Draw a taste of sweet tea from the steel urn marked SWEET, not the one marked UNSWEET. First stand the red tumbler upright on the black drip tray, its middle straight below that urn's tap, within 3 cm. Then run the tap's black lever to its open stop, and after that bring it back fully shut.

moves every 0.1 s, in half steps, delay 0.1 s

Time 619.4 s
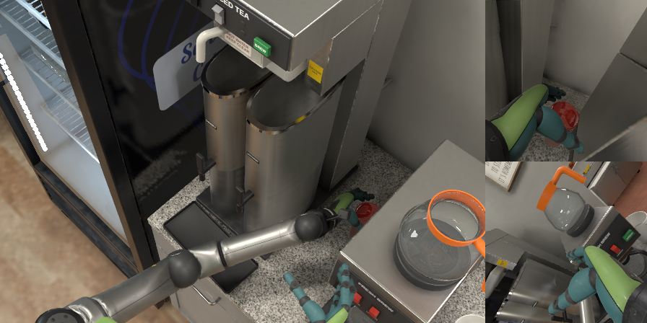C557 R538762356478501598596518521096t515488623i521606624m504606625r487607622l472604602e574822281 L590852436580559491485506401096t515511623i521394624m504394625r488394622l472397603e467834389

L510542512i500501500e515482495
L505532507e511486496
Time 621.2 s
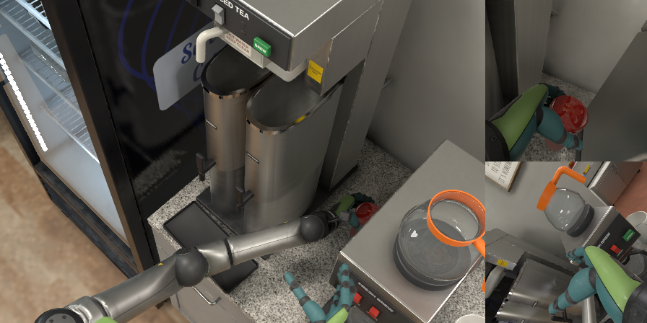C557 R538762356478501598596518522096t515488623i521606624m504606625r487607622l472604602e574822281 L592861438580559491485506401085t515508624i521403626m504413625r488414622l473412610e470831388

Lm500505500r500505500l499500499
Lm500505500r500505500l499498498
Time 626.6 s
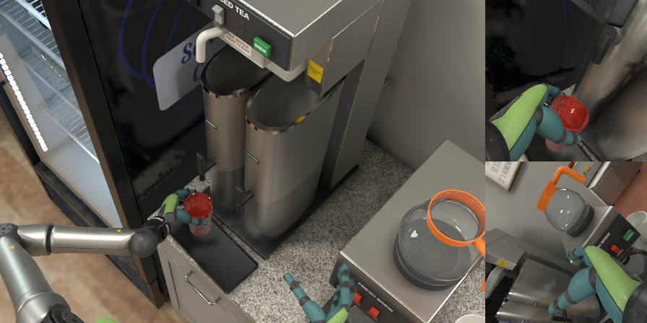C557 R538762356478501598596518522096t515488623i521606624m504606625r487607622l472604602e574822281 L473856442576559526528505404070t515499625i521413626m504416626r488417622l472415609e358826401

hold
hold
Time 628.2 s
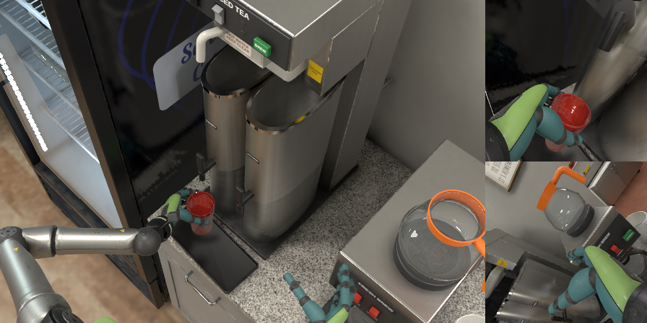C557 R538762356478501598596518522096t515488623i521606624m504606625r487607622l472604602e574822281 L474862446576559526528505404075t517502625i520411626m505414626r488415622l472413609e360830400

Lt499508499i500487499m499483500r500483500l500489496
Lt499507498i500487498m499482499r500481500l500488495
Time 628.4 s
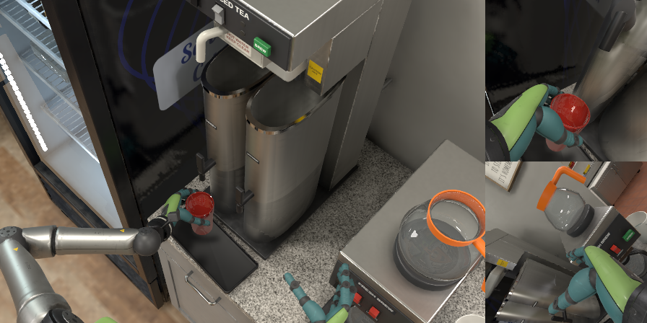C557 R538762356478501598596518522096t515488623i521606624m504606625r487607622l472604602e574822281 L474862446576559526528505404083t517506625i520406626m505409626r488410622l473409609e360830400

Lt499504499i500491498l499489495
hold
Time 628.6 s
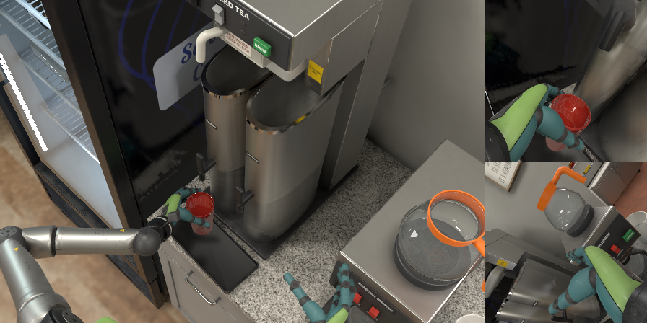C557 R538762356478501598596518522096t515488623i521606624m504606625r487607622l472604602e574822281 L474862446576559526528505404096t516510624i520397625m504396625r488396622l472401605e360830400

Lm500499500l500496498
Lr500499500
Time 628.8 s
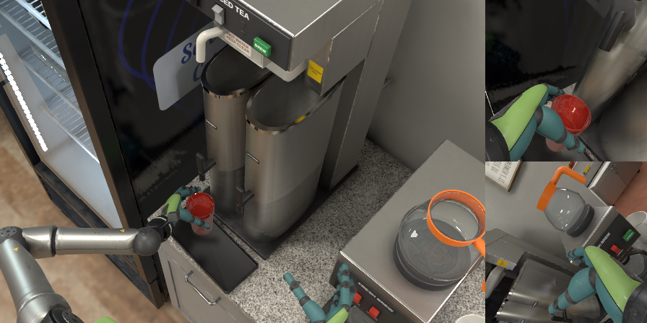C557 R538762356478501598596518522096t515488623i521606624m504606625r487607622l472604602e574822281 L474862446576559526528505404096t515512623i521394624m504394625r488393622l472396602e360830400

hold
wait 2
L485486495
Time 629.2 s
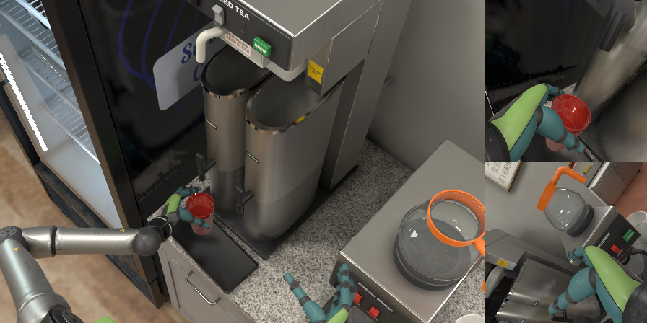C557 R538762356478501598596518522096t515488623i521606624m504606625r487607622l472604602e574822281 L474862446576559526528505404096t515512623i521394624m504394625r488393622l472395602e360830400

L472468489m500501500r500502500l500501501
L462452483501502504500t500496501i500502501m500502500
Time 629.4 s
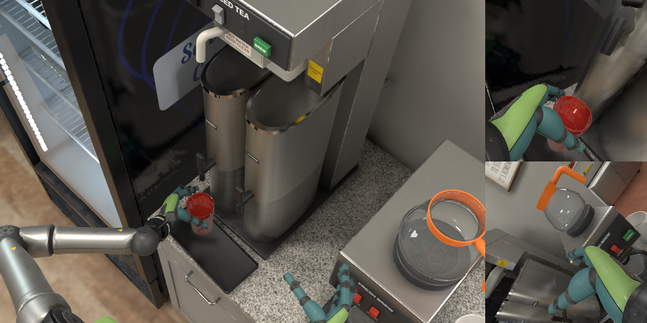C557 R538762357478501598596518522096t515488623i521606624m504606625r487607622l472604602e574822281 L471858445576559526529505404096t515512623i521394624m504394625r488393622l472396602e357825400

L461444481505506507500t500498500m500503500r500502500
L467434478510512514500t500495501i500504501m500506500r500505500l500503501
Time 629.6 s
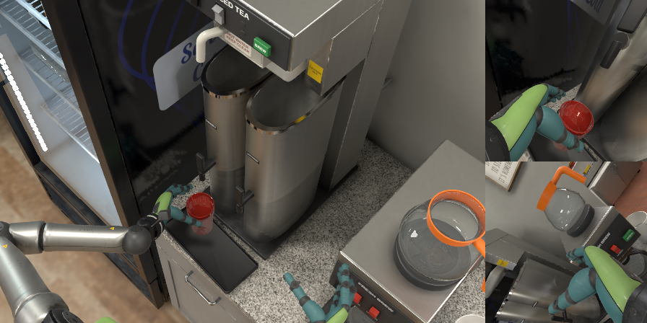C557 R538762357478501598596518522096t515488623i521606624m504606625r487607622l472604602e574822281 L466852443575561526527508404096t516509624i520396625m504396625r488395622l472397603e352817399

L478428474514518521500t499496501m500501500r500507500l500504502
L489428474516520523500t500489502i500505501m500502500r500507500l500505503
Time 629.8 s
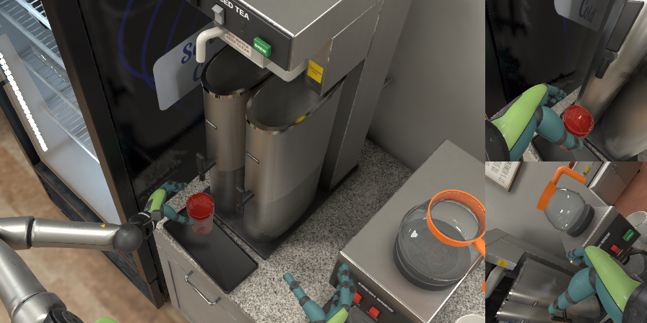C557 R538762356478501598596518522096t515488623i521606624m504606625r487607622l472604602e574822281 L463844440572565524519515403093t515507624i520399625m504399625r488399622l472399604e349808398

L492432474516522523500t500494500i501505500m500505500r500502500l500499500
L492432476518522524500t500491499i501509500m500511500r500505500l500503502
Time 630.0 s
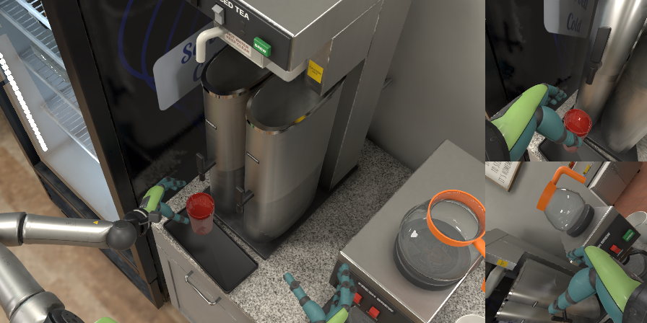C557 R538762357478501598596518522096t515488623i521606624m504606625r487607622l472604602e574822281 L462837437568570523510522403084t515500625i521402626m504400625r488402622l472401605e347802397

L494432477518522524500t500493499i500510499m500513500r500507500l500507503
L496432479518522526500t500491500i500510500m500512501r500512500l500509504
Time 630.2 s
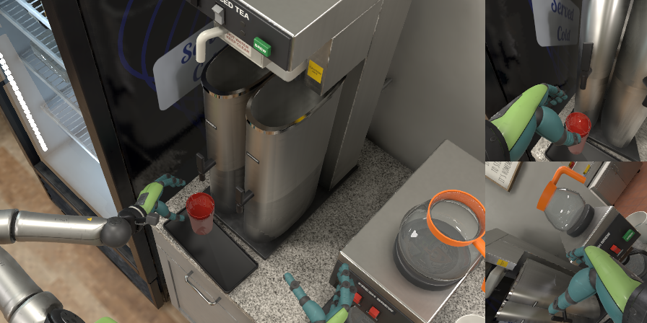C557 R538762356478501598596518522096t515488623i521606624m504606625r487607622l472604602e574822281 L461829434563574523499530404072t515496624i521409626m504409625r488406622l472403606e345796395

L499432484518520526500t500495500i500510500m500506500r500512500l500508503
L502434488516520523500t500496500i500505500m500505500r500510500l501509501
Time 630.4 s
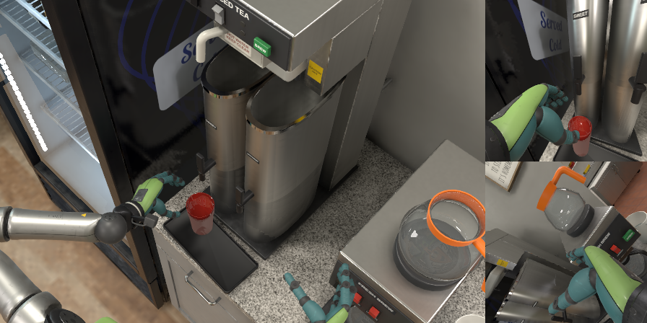C557 R538762356478501598596518522096t515488623i521606624m504606625r487607622l472604602e574822281 L461822432557579523489536407061t515491625i521415626m504415626r488415622l472409609e345794394

L505434493516522523500t500497500i500504500m500505500r500505500l501509501
L509434497518522524500t500496500i500505500m500505500r500505500l500504500
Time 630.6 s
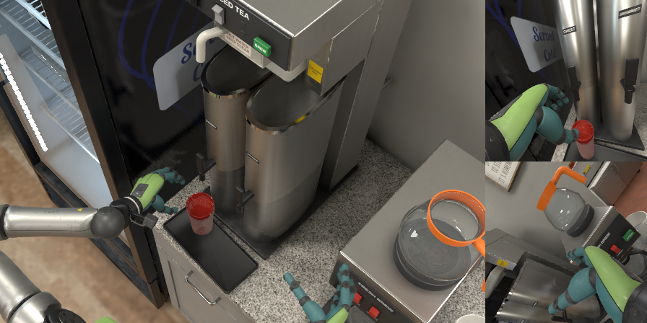C557 R538762356478501598596518522096t515488623i521606624m504606625r487607622l472604602e574822281 L461814431552582524478540411057t515490624i521418625m504417625r488419622l473416609e345795394

L510436502518520524500t500494500i500505500m500505500r500505500l500504500
L513436506518522526500t500496500i500505500m500505500r500505500l500504500e553568546
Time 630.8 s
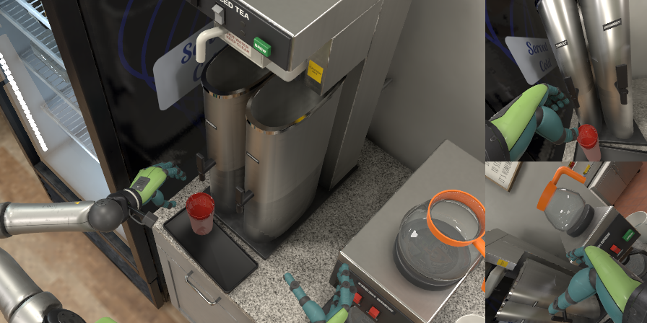C557 R538762356478501598596518522096t515488623i521606624m504606625r487607622l472604602e574822281 L462807431546585526467543416051t515487624i521422626m504420625r488422622l473418609e348801398

L517438509518522526500t500496500i500505500m500505500r500505500l500504500
L522438514518520524500t500496500i500505500m500505500l500504500
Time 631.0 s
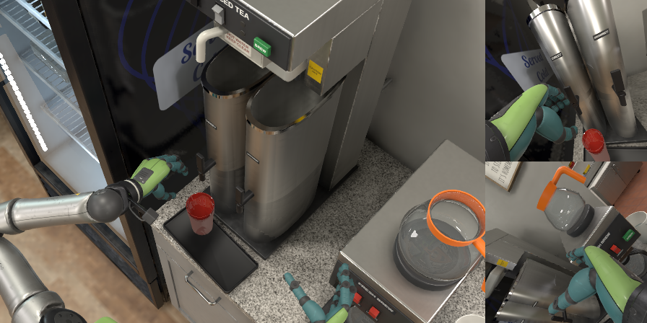C557 R538762356478501598596518522096t515488623i521606624m504606625r487607622l472604602e574822281 L463800432540587528456545422045t515484624i521424626m504424625r488425622l473421609e356808404

L527442521518520524500t500496500i500505500m500505500r500503500l500504500
L541454534515516519500t500496500i500503500l500504500
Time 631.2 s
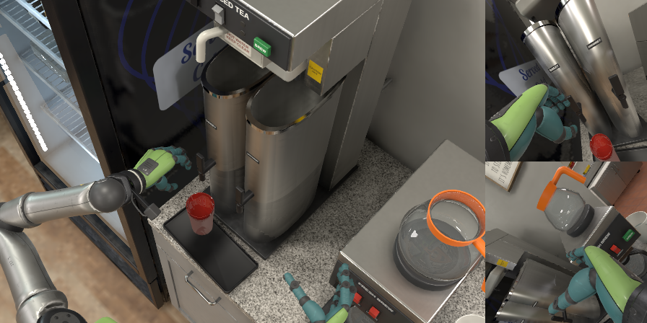C557 R538762357478501598596518521096t515488623i521606624m504606625r487607622l472604602e574822281 L466794434534589531446546429039t515482624i521428626m504427625r488427622l473423609e365811410

L553466544510512512500t500499500i500501500m500501500l500503500
L547484541505506507500t500495499i500503499m500502499
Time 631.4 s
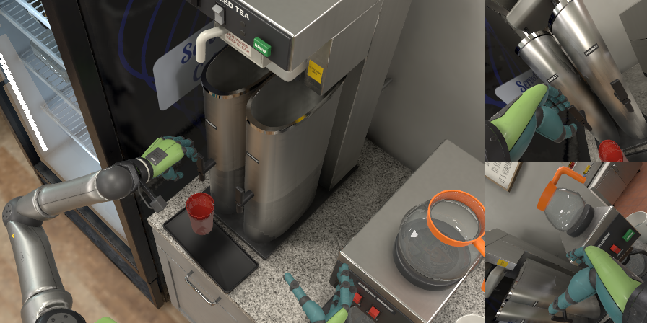C557 R538762357478501598596518521096t515488623i521606624m504606625r487607622l472604602e574822281 L472790439531589533441545433036t515480624i521429625m504428625r488428622l473426609e376812414

L531496528t500498500i500500499m500501500
L514500515t500496500i500502500m500501500
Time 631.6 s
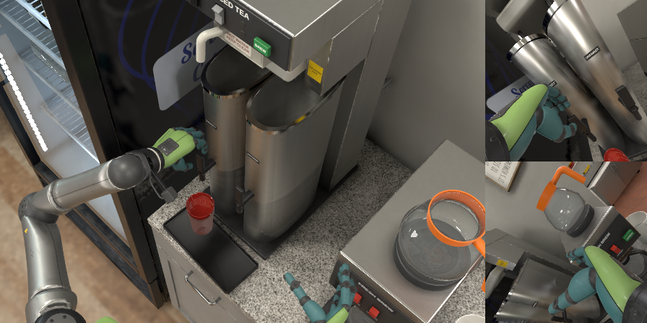C557 R538762356478501598596518521096t515488623i521606624m504606625r487607622l472604602e574822281 L476789443530589533439545434033t515478624i521431625m504429625r488428622l473426609e381813416

Lt500492499i500503500m500502500
Lt499500500i500499501m500499500
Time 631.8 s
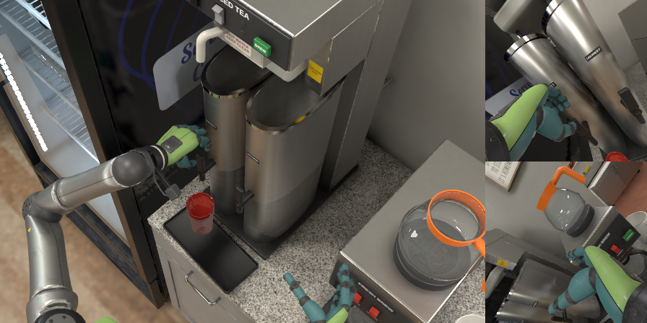C557 R538762357478501598596518522096t515488623i521606624m504606625r487607622l472604602e574822281 L476789443531589533440545434029t516475624i521431625m504430625r488428622l473426609e381813416

Lm500499500
L500502502m500499500r500501500
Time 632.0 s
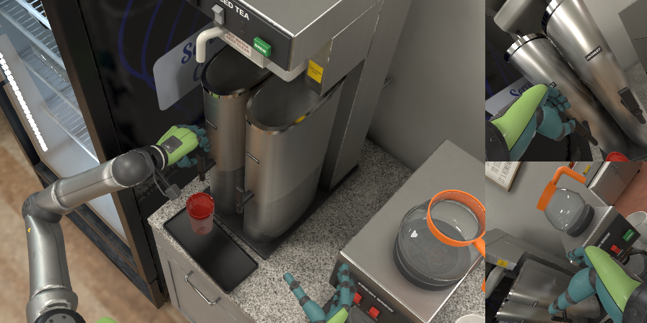C557 R538762356478501598596518522096t515488623i521606624m504606625r487607622l472604602e574822281 L476789443531589533440545434031t515475624i521430626m504429625r488428622l473426609e381813416

L501514506
L500528510t500498500i500503500m500502500r500503500l500502500
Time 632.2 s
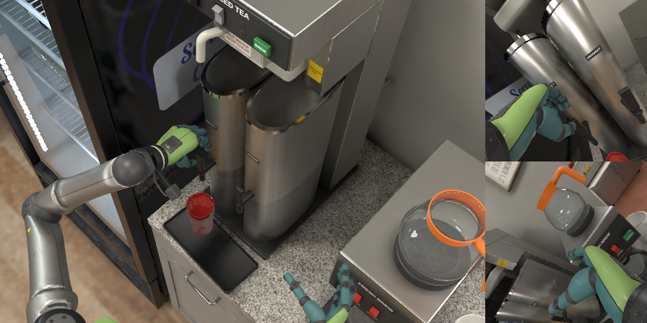C557 R538762356478501598596518522096t515488623i521606624m504606625r487607622l472604602e574822281 L476791444531589533440545434033t515477624i521429626m504429625r488429622l473426609e380813416

L500540512t501497500m500501500l500503500
L502544513t501492499i500505499m500502500r500505500l500505500
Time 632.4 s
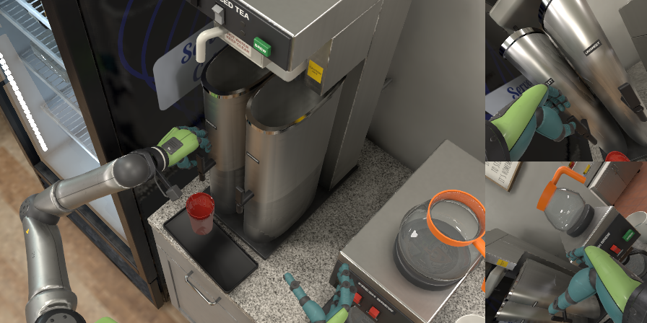C557 R538762356478501598596518522096t515488623i521606624m504606625r487607622l472604602e574822281 L476795445531589533440545434029t515475624i521432626m504430625r488431622l473428609e378815415

L503538509t500497500i500503500m500504500
L504530503t500498500i500503500m500501500
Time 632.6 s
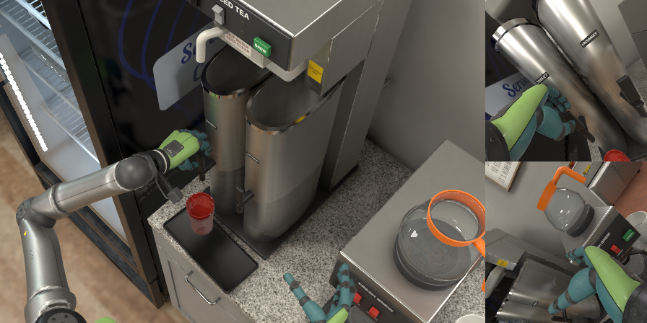C557 R538762357478501598596518522096t515488623i521606624m504606625r487607622l472604602e574822281 L476799446531589533440545434023t516471624i521434625m504432625r488434622l473431609e376817414

L502516500t499501500i500501500m500501500
Lt500499500i500501500
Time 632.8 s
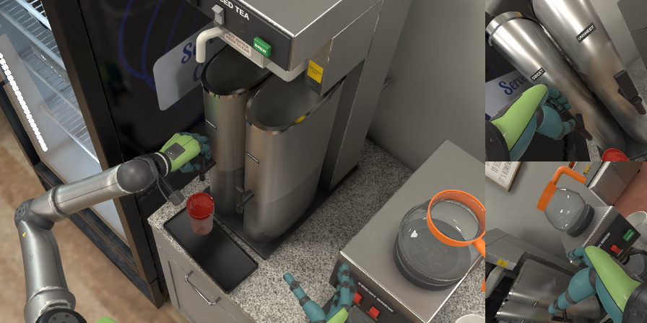C557 R538762356478501598596518522096t515488623i521606624m504606625r487607622l472604602e574822281 L477801446531589533440545434023t515472624i521435625m504432625r488434622l473432609e376817413

Lt500495499i500503499m500502500
Lt500497500i500502500m500504500r500503500l500503500
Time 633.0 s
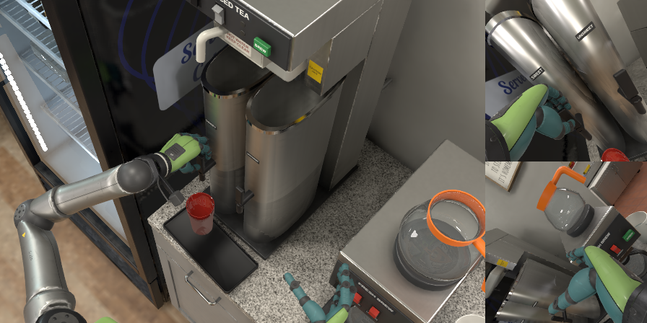C557 R538762356478501598596518522096t515488623i521606624m504606625r487607622l472604602e574822281 L477801446531589533440545434021t515470624i521436625m504433625r488434622l473432609e376817413

Lt500497500i500505500m500505500r500505500l500505500
Lm500505500r500505500l500505500
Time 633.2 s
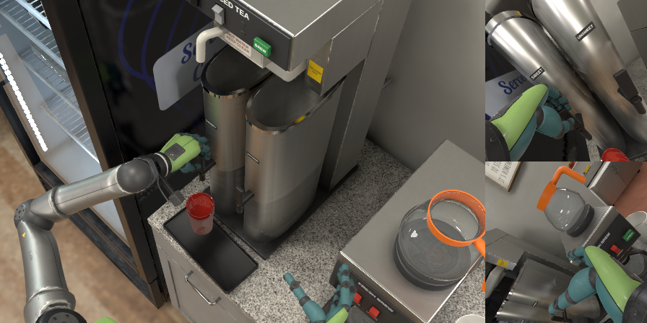C557 R538762356478501598596518522096t515488623i521606624m504606625r487607622l472604602e574822281 L477801446531589533440545434016t515468624i521438625m504436625r488437622l472434609e376817413

Lt500498501i500505500m500505500r500505500l500506500
Lt500498501i500505500m500505500r500505500l500506500
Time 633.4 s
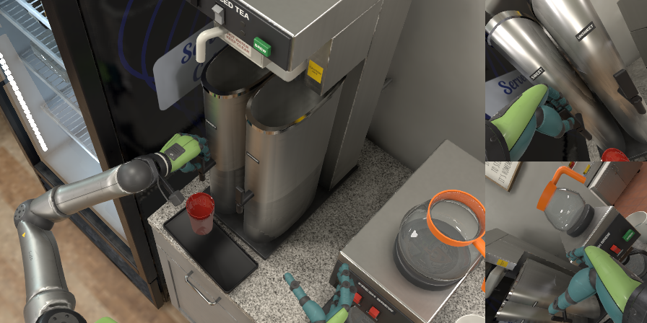C557 R538762356478501598596518522096t515488623i521606624m504606625r487607622l472604602e574822281 L477801446531589533440545434012t515467624i521441625m504439625r488440622l472438609e376817413

Lt500497500i500505500m500505500r500505500l500506500
Lt499500500i500500499m500505500r500505500l500506500
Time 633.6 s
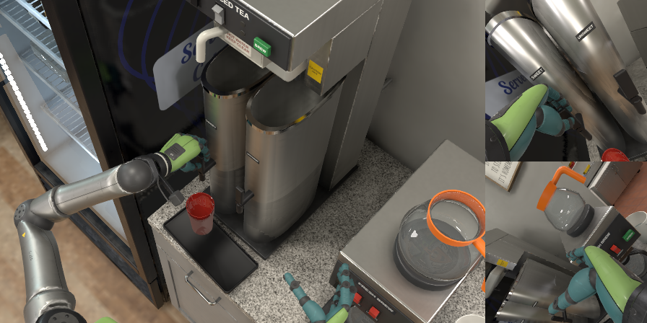C557 R538762356478501598596518522096t515488623i521606624m504606625r487607622l472604602e574822281 L477801446531589533440545434010t515467625i521443626m504442626r488443622l472442610e376817413

Lt500496499i500502499m500500499r500505500
Lt500491498i500504499m500500499
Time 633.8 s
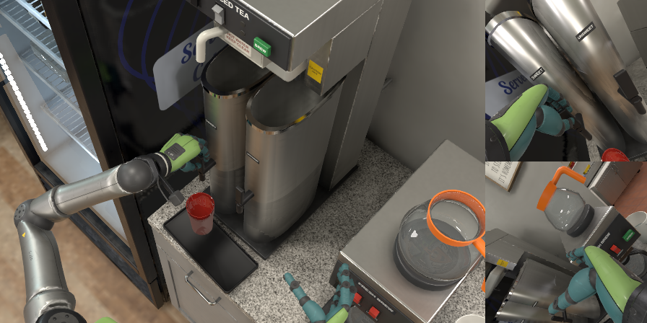C557 R538762356478501598596518522096t515488623i521606624m504606625r487607622l472604602e574822281 L477801446531589533440545434010t515467625i521443625m504443626r488446622l472445610e376817413

Lt501487496i500507498m500501498
L500500500502500498500t501487496m500503499
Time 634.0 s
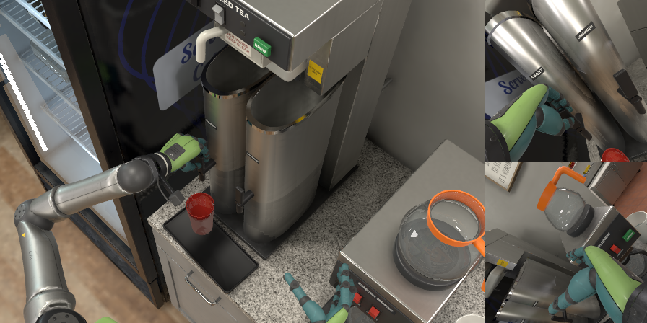C557 R538762356478501598596518522096t515488623i521606624m504606625r487607622l472604602e574822281 L477801446531589533440545434008t515466625i521443626m504442625r488448622l472446610e376817413

L496502497507500493500
L493502495514500488500i499507498
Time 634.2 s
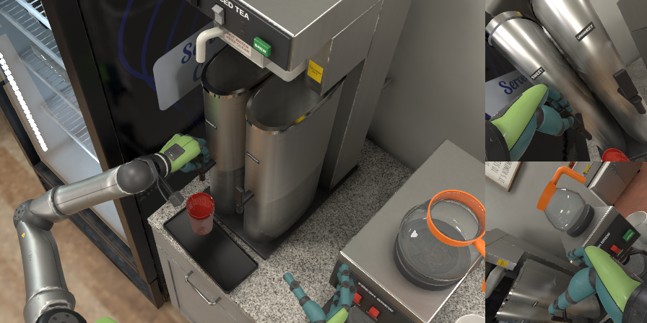C557 R538762356478501598596518522096t515488623i521606624m504606625r487607622l472604602e574822281 L476801446533588535441548435008t515465624i522443626m504442625r488448622l472446609e374817413

L490504490519500483500
L488506488522500480500
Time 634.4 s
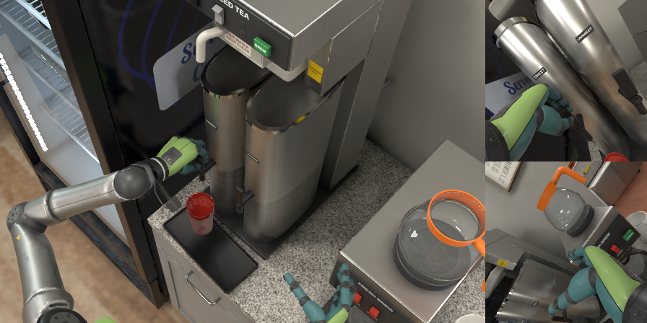C557 R539762356478501598596518522096t515488623i521606624m504606625r487607622l472604602e574822281 L476801445538583541444556439008t515465624i521443626m504442625r488448622l472446609e369818410

L486508485525500476500
L486510485527500474500
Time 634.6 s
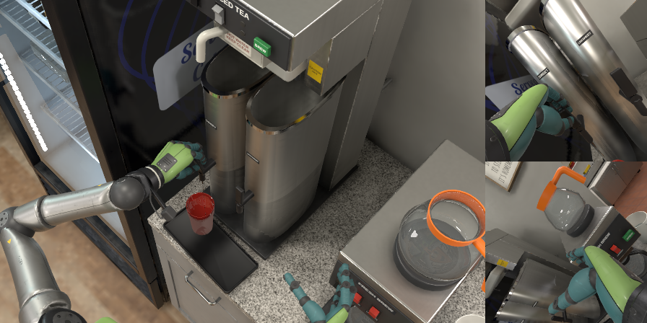C557 R538762356478501598596518522096t515488623i521606624m504606625r487607622l472604602e574822281 L474802444545575549450566444008t515465624i521443626m504442625r488448622l472446609e362817406

L486512485529500475500e438476460
L486514485527500476500e452480465
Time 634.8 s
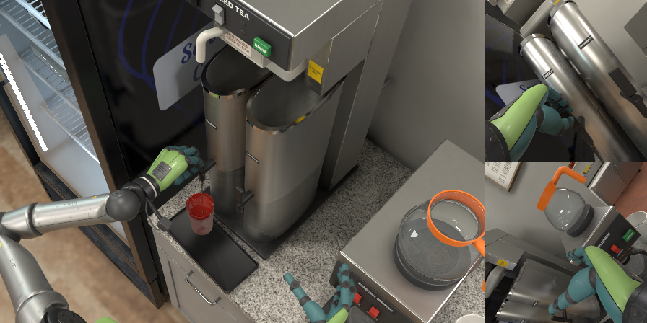C557 R538762356478501598596518522096t515488623i521606624m504606625r487607622l472604602e574822281 L473803443551564557457576452007t515465624i521443626m504442625r488448622l472446609e355815402

L490514486527502476500
L492516486529502475500
